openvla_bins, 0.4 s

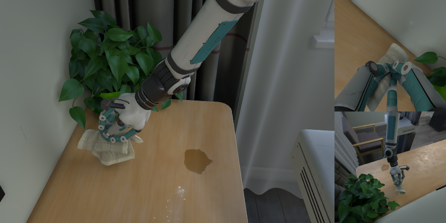R -163 57 764, -70 56 45, 23 -42 88, 6, tips 0 -10 146, 8 -3 146, 6 7 146, -3 13 147, -11 -6 147. Camera 651, 1 -78 -62

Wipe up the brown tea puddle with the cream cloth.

193 103 149 128 137 132 0 128 125 130 132 127 131 130 131 131 125 131 131 124 126 131
